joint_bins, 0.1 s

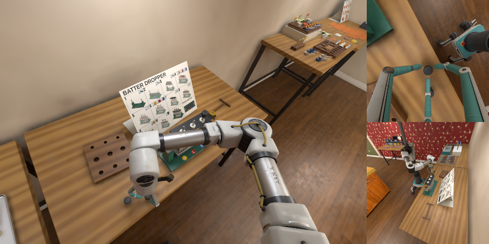R joints 76 57 -83 113 -101 88 123, 428 -197 893, 0 0 -100, -39 92 0, 42, tips 0 -27 199, 23 13 199, -24 14 199. Torso joints 379. Base. Camera 266 -92 1627, 34 -53 -78, -73 -67 13

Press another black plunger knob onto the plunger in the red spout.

128 128 128 128 128 127 128 62 128 128 128 128 128 128 128 128 128 128 128 128 128
